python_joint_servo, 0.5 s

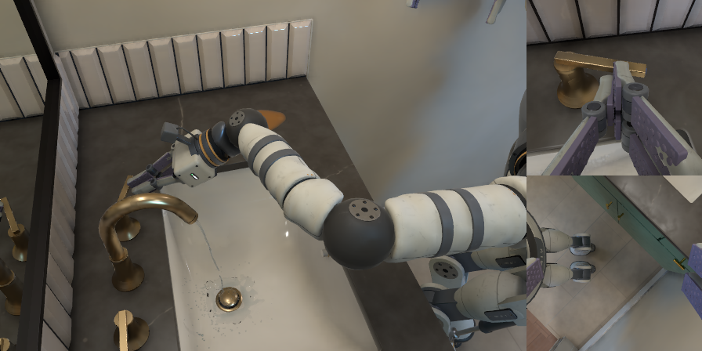R joints 170 31 87 97 -29 -84 165, 283 -13 1097, -4 43 -90, 100 -1 -5, 120. L joints 124 50 76 84 38 69 84, 650 424 862, 68 51 -53, 60 -80 0, 0. Torso joints 361. Camera 194 767 1475, 34 -58 -74, -86 -51 0
right.servo_j([2.961, 0.540, 1.520, 1.685, -0.512, -1.465, 2.879])
right.gripper.move(0.120)
left.servo_j([2.164, 0.881, 1.323, 1.471, 0.670, 1.209, 1.473])
left.gripper.move(0.000)
torso.move(0.361)

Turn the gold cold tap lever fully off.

right.servo_j([2.959, 0.537, 1.519, 1.681, -0.512, -1.466, 2.878])
left.servo_j([2.131, 0.709, 1.331, 1.204, 0.696, 1.270, 1.516])
